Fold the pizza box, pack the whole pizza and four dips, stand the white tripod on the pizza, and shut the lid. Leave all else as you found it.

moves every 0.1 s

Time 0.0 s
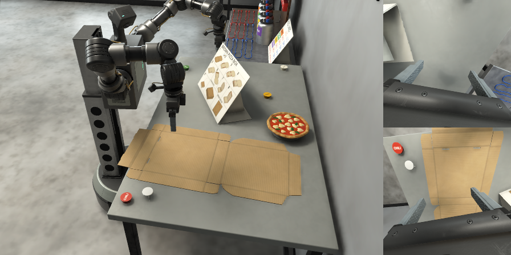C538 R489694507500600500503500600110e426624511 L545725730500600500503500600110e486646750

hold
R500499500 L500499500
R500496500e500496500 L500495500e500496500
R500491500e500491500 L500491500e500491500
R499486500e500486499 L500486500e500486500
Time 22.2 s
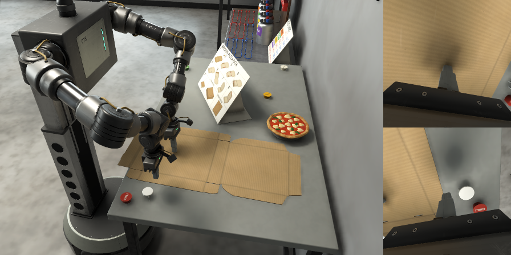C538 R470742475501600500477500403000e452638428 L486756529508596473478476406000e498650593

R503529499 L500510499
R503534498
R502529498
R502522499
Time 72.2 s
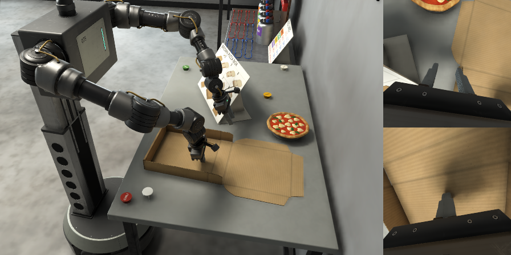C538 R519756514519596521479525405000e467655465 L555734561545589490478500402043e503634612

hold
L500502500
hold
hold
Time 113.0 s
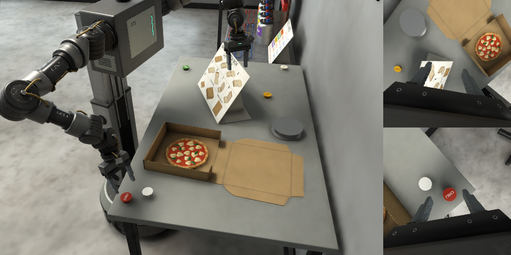C538 R442737457527594478436500423072e379631449 L561674585508598480408500461072e554592656

R501529498 L550501540498487499500e500505541
R502528499 L550501541498486499500e498504538
R501517500500500500500 L549500541498486498500
L548499541498487498500
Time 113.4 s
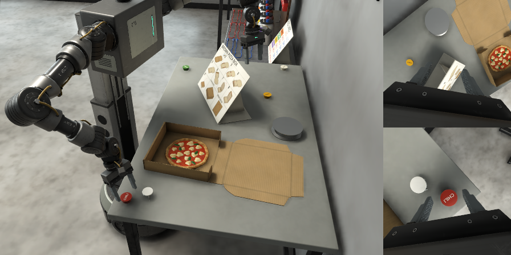C538 R443747457526594478436500423072e385635447 L582674602513597479417499444072e554594672

L548499541498487498500
L549500541498486498500
L549501541499486498500
L549502540499486498500
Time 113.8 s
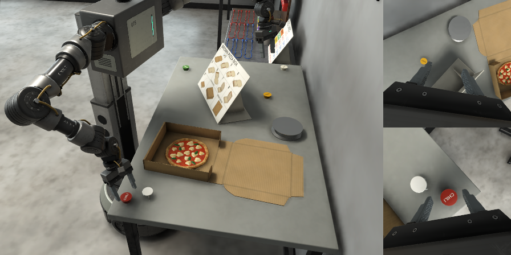C538 R443746457526594478436500423072e385635447 L602674620519596480430499429072e553598682

L544505537499487497500e499507510
L539511536499488497500e500508508
L531520533499490498500
L523530528499491498500
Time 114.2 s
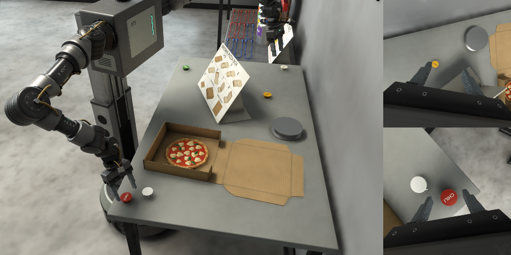C538 R443746457527594478436500423072e385635447 L617681635525595482442500418072e553602685

L514542523499492498500
L507551520499493498500
L501557517499494499500
L498560516499495499500
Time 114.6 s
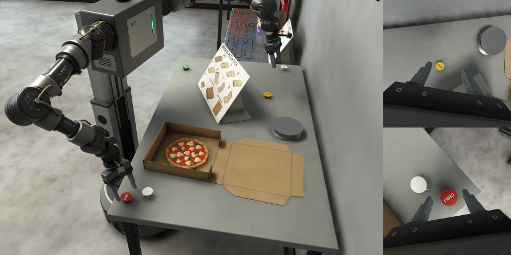C538 R443746457526594478436500423072e385635447 L620702643528595483450500413072e554614689

L497561515499495499500
L496562515500495499500e500533502
L496562514500495498500e499532500
L496558513499496498500
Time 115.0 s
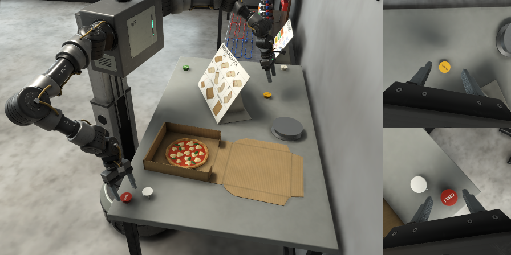C538 R443746457526594478436500423072e385635447 L618728649531594485457500410072e554628690

L497549509499497499500
L500536502
L501530498
L501527498
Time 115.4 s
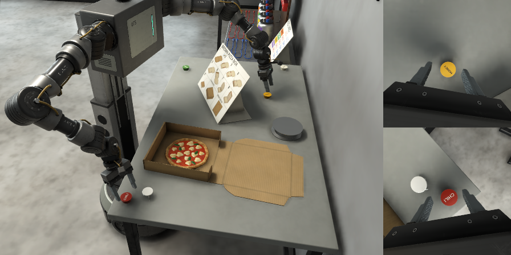C538 R443746457526594478436500423072e385635447 L618744651531594485458500409072e554640687

L501517499
L500506499
hold
hold
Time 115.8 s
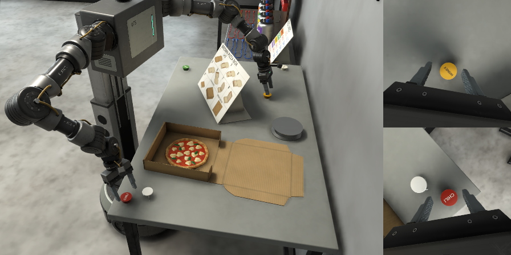C538 R443746457526594478436500423072e385635447 L618747651531594485458500409072e554643685

hold
hold
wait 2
L501499500
hold
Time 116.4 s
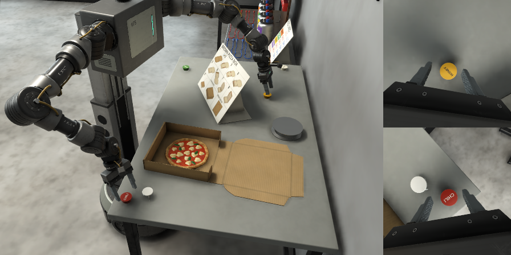C538 R443746457526594478436500423072e385635447 L619747651532594485458500409072e554643685

hold
hold
R498510500 L496509498
R497519500 L494518497
R497521500e508513500 L495521498
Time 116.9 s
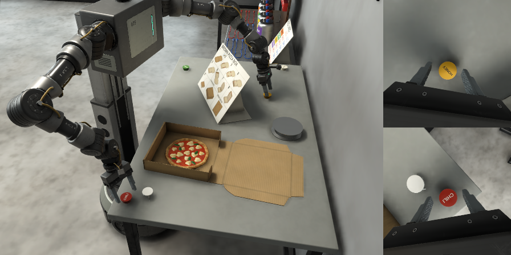C538 R442750457526594478436500423072e387637447 L617750650531594485458500409072e553645684

R499516500e504512501 L499517498
R499509501 L500510500
R500503500
L499500501
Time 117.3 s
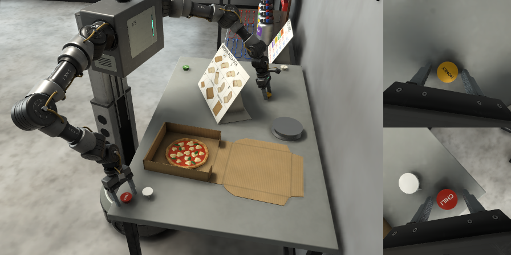C538 R442755457526594478436500423072e388640447 L617755650531594485458500409072e553648682

R500500501500500500496 L499500500500500500496
hold
R500500500
R500500500500500500496 L500500500500500500496
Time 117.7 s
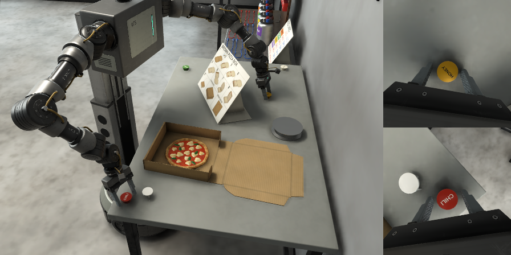C538 R442755457526594478436500423068e389640447 L617755650531594485458500409068e553648682

hold
R500499500500500500496 L500500500500500500496
hold
R500500500500500500496 L500500500500500500496
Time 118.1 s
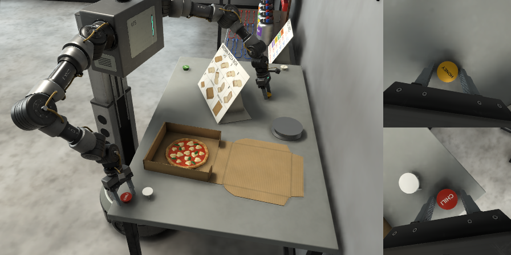C538 R442755457526594478436500423060e389640447 L617755650531594485458500409060e553649682

hold
R500500500500500500496 L500499500500500500496
hold
R500500500500500500496 L500500500500500500496
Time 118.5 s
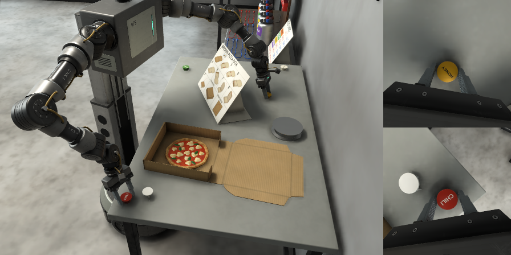C538 R442755457526594478436500423052e389640447 L617755650531594485458500409052e553648682

hold
R500500500500500500496 L500500500500500500496
hold
R500500500500500500496
L500500500500500500496
hold
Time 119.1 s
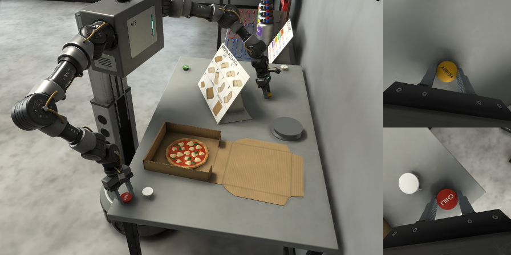C538 R442755457526594478436500423046e389640447 L617755650531594485458500409046e553649682

hold
hold
R500474500 L500474500
R501451501 L499449499
R507445504 L498437496
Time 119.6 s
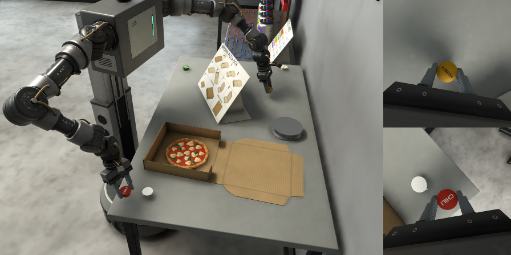C538 R443742457527594478436500423046e383635448 L617742649532594485458500409046e553641686

R516456508500499500500 L494441490500499501500e501459512
R532473512500498501500 L493445479500498501500
R547488515500497501500 L492449470501497501500
R555497519500496501500 L490452464501497501500
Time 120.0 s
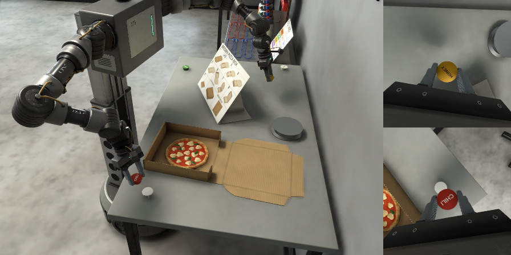C538 R457732463527594479439500421046e390634446 L614719640532594486461500408046e554626689

R558499522500496500500e572511492 L489452462500497500500
R557500523500496500500e574508497 L487451463500497500500
R558499524500496500500 L486450462500497500500
R558500524500496500500 L486451462500496501500
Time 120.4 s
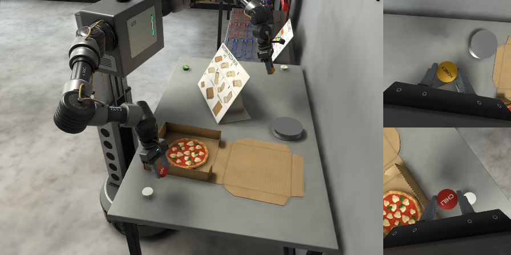C538 R481732473528594481444500417046e420638444 L608699624533594488465500406046e556615683

R558501523500496500500 L487452461501496501500
R557502523500496500500 L487454461501497500500
R557501523500496500500 L484457460500497500500e500471468
R558500523500496499500 L479466457500496500500e500475462
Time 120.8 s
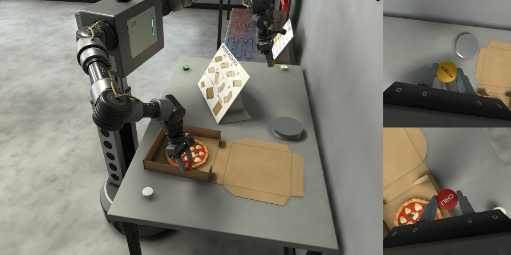C538 R506733483529594483449500414046e446641451 L603680607533594490470500404046e557604671

R553499522500497499500 L475479454500495500500e498476456
R533499514 L470491450500495500500e497482452
R512500505500499500500 L467497449500495500500e495486450
L462499450500495501500e491484448
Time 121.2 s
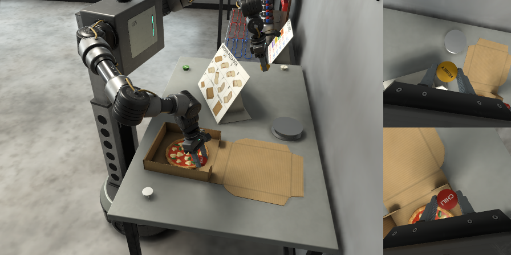C538 R518733488529594484451500413046e459641458 L590677587534594492478500403046e556596651

L459498451500495500500e488485448
L457499454500495500500e484485447
L457502457500495500500e482489449
L459508462500495500500e481493452
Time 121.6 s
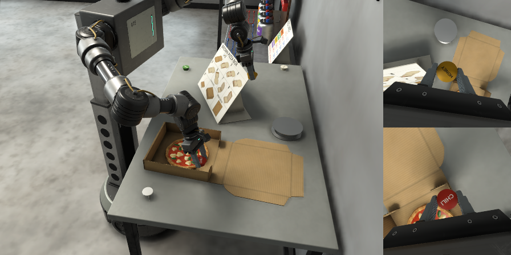C538 R517733488530594484451500413046e459641458 L573677567534594495485500401046e550590629

R500499500 L460517466500495501500e482500455
L462530473500496501500e486512459
L465541478500497500500
L468548481499497500500
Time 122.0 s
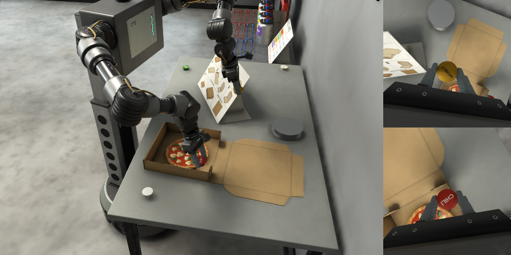C538 R517733488530594484451500413046e459641458 L557691556534594497491500400046e544594612

L469550482499497500500
L469549482500497500500
L467549482500496500500
L467549482500496500500
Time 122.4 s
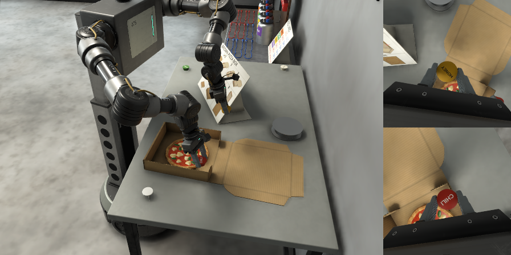C538 R517733488530594484451500413046e459641458 L544712548534594499497500400046e539611597

L467550482499497500500
L468549482499497500500
L470547483500497499500e475549478
L481528489e484536488
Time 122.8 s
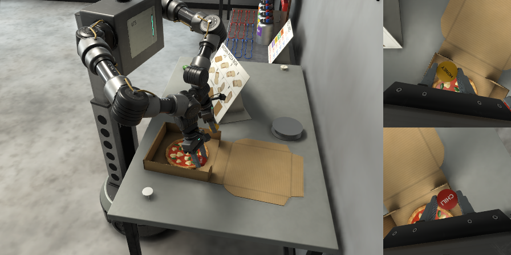C538 R517733488530594484451500413046e459641458 L531732541534594501501501400046e529630586

L492511496
hold
hold
hold
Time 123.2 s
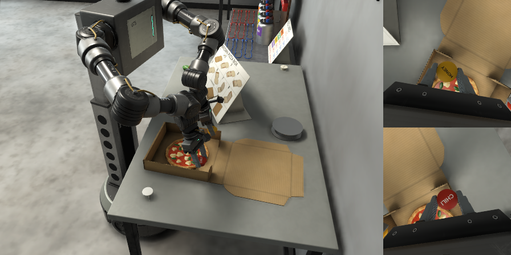C538 R517733488530594484451500413046e459641458 L531733540535594500501500400046e528634585

hold
L500516501
L501533502499499501500e498529504
L501540502e496539505
